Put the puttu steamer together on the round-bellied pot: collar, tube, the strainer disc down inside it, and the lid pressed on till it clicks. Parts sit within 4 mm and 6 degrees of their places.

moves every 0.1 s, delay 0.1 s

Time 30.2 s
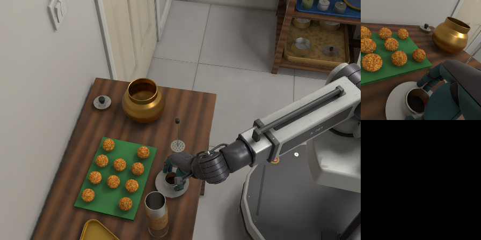C554 R489796407472595487458500591054t515513622i523582623m506580623r491531579l482533570e539749403

Rt500503500i500495500m500495500
Rt500503500i500495500m500495500
Rt500503500i500495500m500499500
Rt500499500i500495500
Rt500504499i500498500m500496499r500500499
Rt501515497i500494499m500491498r500499496l501499498
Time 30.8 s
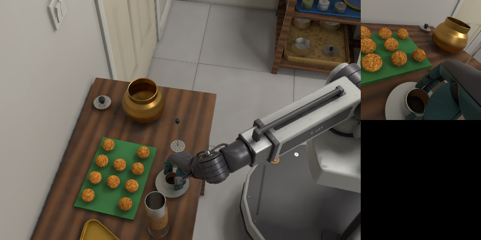C554 R489796407472595487458500591046t515514623i523575623m506576623r491531579l482533570e539749403

Rt502526493i499489498m500487496l502499496
Rt502528492i499487498m500486496r500499496
Rt502529492i498486498m500484495r500499496l502499496
R500498501t502528492r500499496l501499496
R500488501r500499496l501499496
R499476501500501501500r500499496l501500496
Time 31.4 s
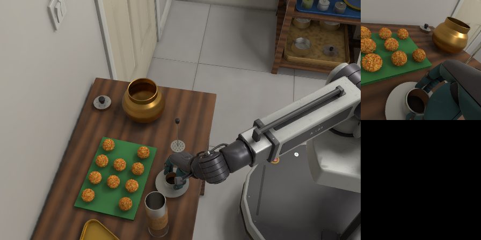C554 R489796407472595487458500591042t515517622i524574623m506574623r492530573l483531564e539748403

R498462503501502501500r500499496l501500496
R496453506r500499496
R493449510501502500500r500499496l500500497
R491449514501502500500r500500496
R487453521501502501500
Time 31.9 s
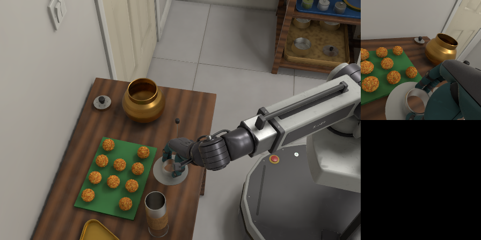C554 R488775409471595489461499592042t515517622i524574623m506574623r492528568l484531559e537732403

R483457528501502501500
R480465535502502501500r500500497
R478473541502502501500
R478483546502502501500
R479491549501503501500
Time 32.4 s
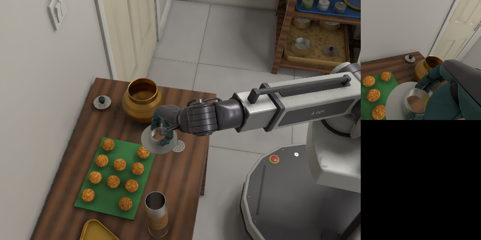C554 R479755424470595492464497593042t515517622i524574623m506574623r492528565l483531557e529716414

R480498551501503501500
R482502551
R484504552502502501500
R487505552
R489506551502502501500
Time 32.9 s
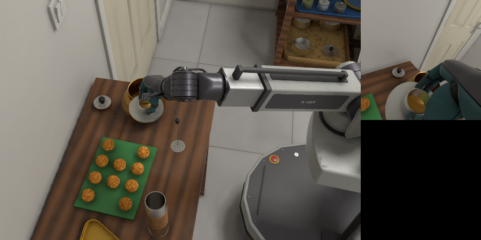C554 R469753450469595494467495594042t515517622i524574623m506574623r492528565l483531557e520715433

R491507550
R493508546501502500500
R495510541501502500500
R497511528
R499511516
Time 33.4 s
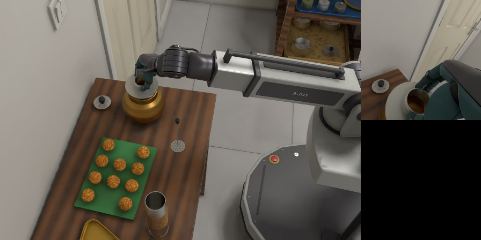C554 R464757475469595497470493595042t515517622i524574623m506574623r492528565l483531557e516719452

R500507507
R499503502
hold
hold
R500500501
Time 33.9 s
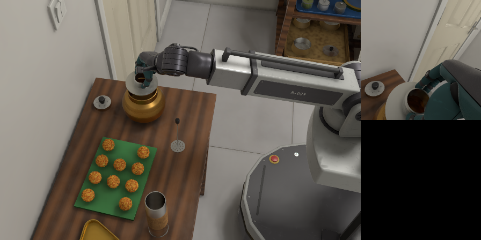C554 R464760479469595498470493595042t515517622i524574623m506574623r492528565l483531557e516721455

hold
hold
R501500501
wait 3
R498507501
R497514501
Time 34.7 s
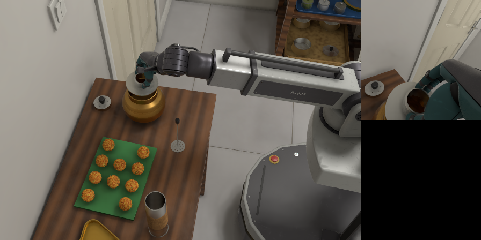C554 R464760479469595498471493595042t515517622i524574623m506574623r492528565l483531557e516721455

R498513501
R500508501
R501503499
R502501498
R501502499
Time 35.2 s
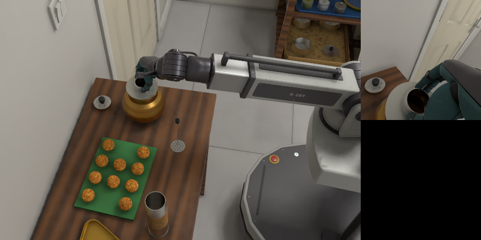C554 R464765479469595498471493595042t515517622i524574623m506574623r492528565l483531557e516726455

R500504501499500500500
R498506503496500498500
R497506504494500496500
R498504503495500497500
hold
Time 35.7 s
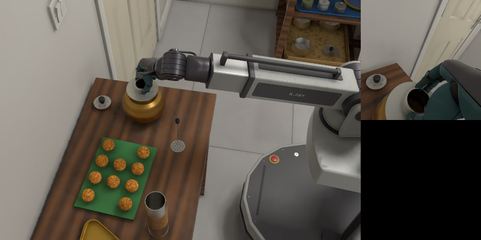C554 R464767479470595494471496595042t515517622i524574623m506574623r492528565l483531557e514726457

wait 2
Rt501514497i499492499m500492498r500500499
R500499502t499500500i499500500m500501500r500500501
Rt500499500i500501500r499500500
R499497501i500501500m500501500r500500499
R499489500t501500500i500501500m500501500r500500499
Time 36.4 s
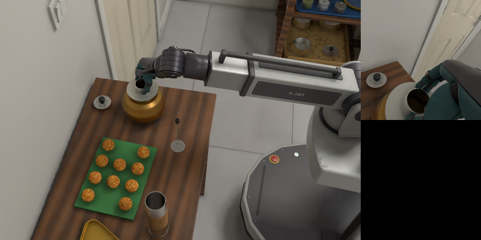C554 R464768479472596492470500596046t515515622i523576623m506576623r492528566l483531557e514726458

R499479499500499500500t500499500i500501500
R498475491500498500500t500496500i500505500m500505500r500500501
R496475480500497500500t500494500i500508500m500508500r500500503l500499505
R495477465500496500500t500492500i500511500m500510500r499502506l500501508
R494480455499496500500t500491500i500511499m500510500r499502506l500500506
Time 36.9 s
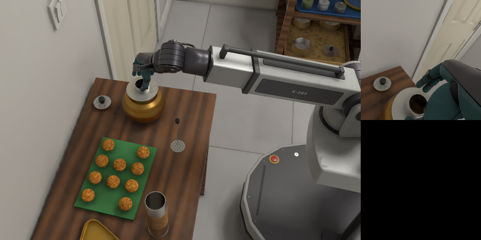C554 R463756473472596491467500595057t516510622i524582623m506582623r492528568l483530559e513717455

R495485449499496501500i500508499m500508500r500501505l499502509
R497488448500496501500r500500504
R499490448500496500500r500501503
R500491448499495500500r500501503
R502492448499495500500l501501502
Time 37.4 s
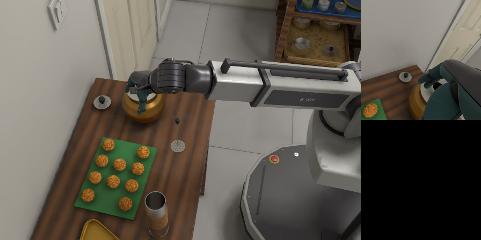C554 R461749445472595489461499592074t516503622i524592622m506592623r492530576l482532569e513711434

R505493448499496500500
R507494448499496500500
R508494448499496500500
R510495448499496500500
R512495449499496500500
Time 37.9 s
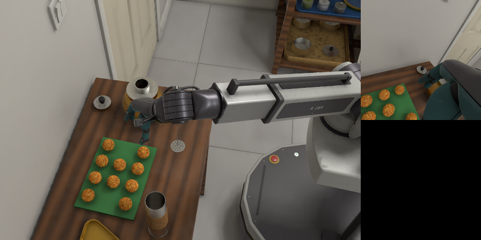C554 R465746417472595487454499589074t516503622i524592622m506592623r492531578l482532570e516707412

R514496450499496500500
R516497450499495500500
R518499450499495500500
R519500451499496500500
R520504454499496500500
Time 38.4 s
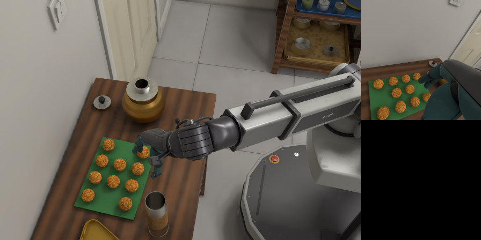C554 R472744392473595485448499586074t516503622i524592622m506592623r492531578l482532570e524706391

R520507459499495500500
R515511471499496500500
R508513484499497500500
R503509494
hold
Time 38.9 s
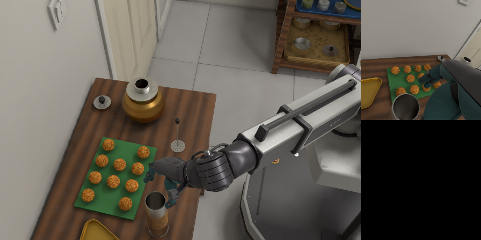C554 R481749372473595482443499582074t516503622i524592622m506592623r492531578l482532570e532709377

R500500501
hold
R499502501t499502500i500498501m500499500
R496509499t499505500i500495501m500496500
R493518497
R492522497t500504500i500496500m500495500
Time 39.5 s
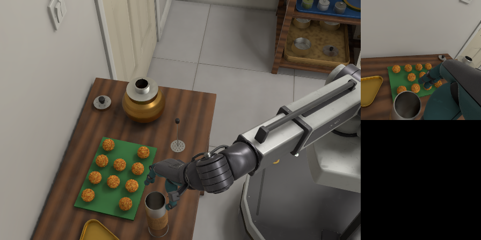C554 R481751372473595482442499582071t515504622i524590623m506591623r492531578l482532570e532711376

R494521497t500503500m500495500
R496512499i500497500m500495500
R498504500t500502500i500495500m500495500
Rt500503500i500495500m500495500
Rt500503500i500496500m500494500
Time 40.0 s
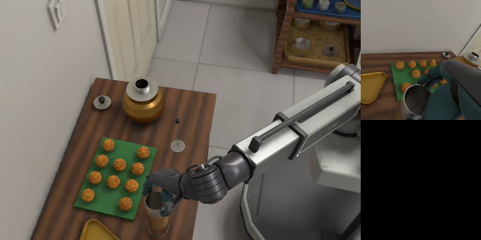C554 R479759370473595482442499582059t515510622i523584623m506583623r492531578l482532570e530718375

Rt500504500i500496500m500494500
Rt500501500i500495500m500494500
Rt500499500m500500499
Rt500506499i500499500m500496499
Rt501519497i499494500m500491498r500499497l501500498
Rt502530493i499488498m500485496r500499496l501499496
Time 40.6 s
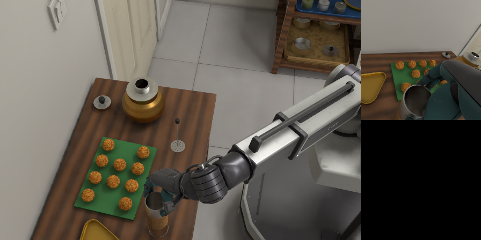C554 R479759370473595482442499582052t515512622i524578623m506578623r492531578l482532570e530718375

Rt502531492i499484498m500482495r500499496l502499496
Rt502532491i499483497m500481494r500499496l502499496
Rr500499496l501499496
Ri498484498r500499496l501499496
Rm499481495r500499496l501499496
